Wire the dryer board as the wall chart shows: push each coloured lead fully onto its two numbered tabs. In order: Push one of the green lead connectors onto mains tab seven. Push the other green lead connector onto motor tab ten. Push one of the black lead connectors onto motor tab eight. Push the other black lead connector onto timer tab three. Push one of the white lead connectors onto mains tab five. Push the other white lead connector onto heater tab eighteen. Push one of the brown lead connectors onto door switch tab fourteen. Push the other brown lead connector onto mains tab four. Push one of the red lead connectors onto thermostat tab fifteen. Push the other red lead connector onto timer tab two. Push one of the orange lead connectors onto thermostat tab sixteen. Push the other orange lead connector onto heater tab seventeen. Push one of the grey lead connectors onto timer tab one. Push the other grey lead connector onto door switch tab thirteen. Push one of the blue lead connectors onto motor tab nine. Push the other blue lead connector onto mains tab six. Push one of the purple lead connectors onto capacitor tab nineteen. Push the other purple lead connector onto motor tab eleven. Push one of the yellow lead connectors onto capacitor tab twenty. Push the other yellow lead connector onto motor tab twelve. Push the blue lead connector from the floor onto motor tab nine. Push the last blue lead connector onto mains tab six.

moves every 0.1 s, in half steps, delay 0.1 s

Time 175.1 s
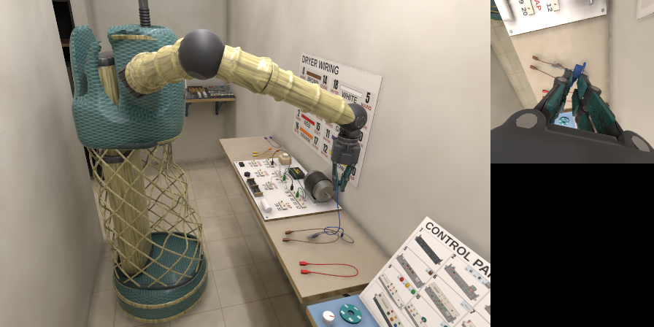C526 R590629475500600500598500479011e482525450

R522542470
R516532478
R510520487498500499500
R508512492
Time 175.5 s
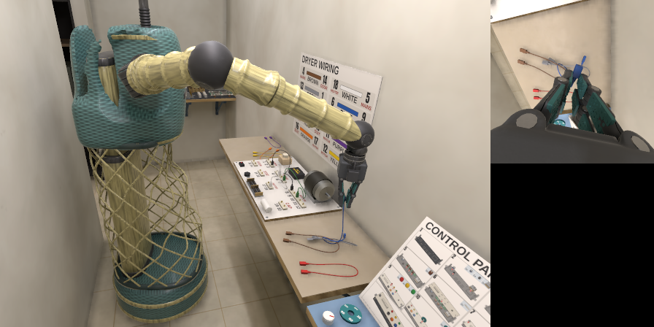C526 R595639469500600501598501479011e487531451

hold
hold
hold
hold
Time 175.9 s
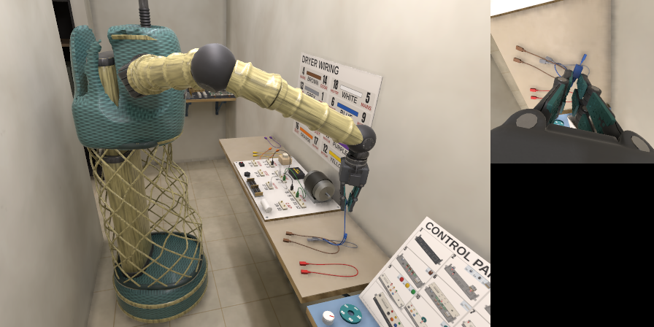C526 R596641467500600500598500479011e488532452

hold
hold
hold
hold
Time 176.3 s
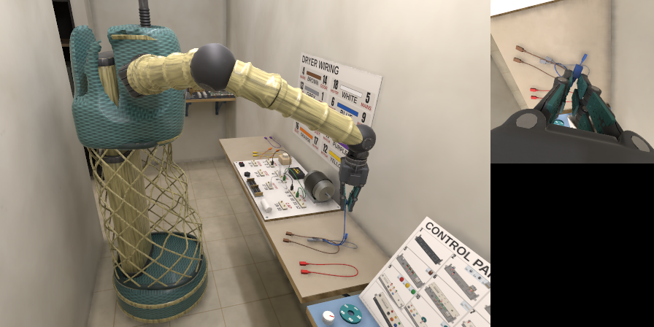C526 R596641467500600500598500479011e488532452

hold
hold
hold
hold
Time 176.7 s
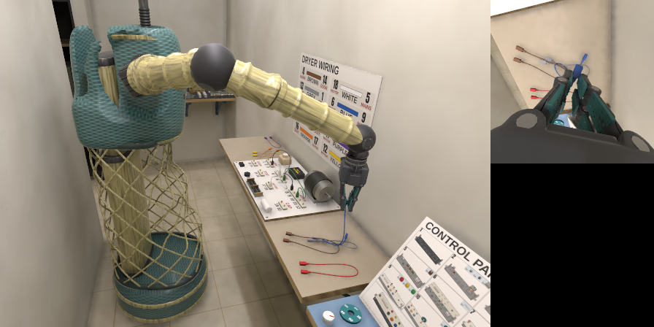C526 R596641467500600500598500479011e488532452

hold
hold
hold
hold
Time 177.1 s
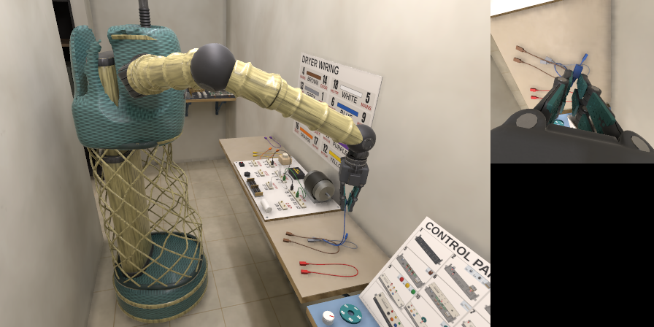C526 R596641467500600500598500479011e488532452

hold
hold
hold
hold
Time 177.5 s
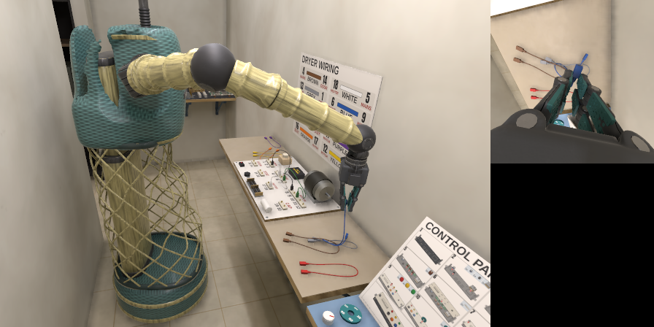C526 R596641467500600500598500479011e488532452

hold
hold
hold
hold
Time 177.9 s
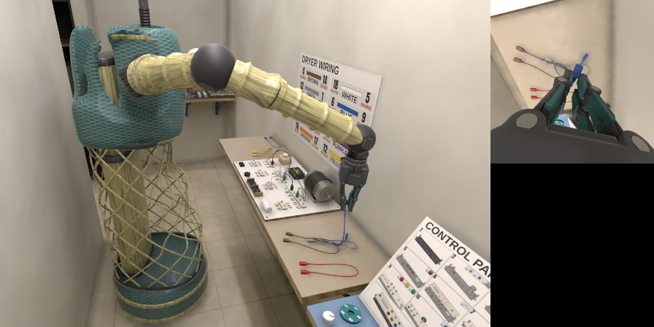C526 R596641467500600500598500479011e488532452

hold
hold
hold
hold
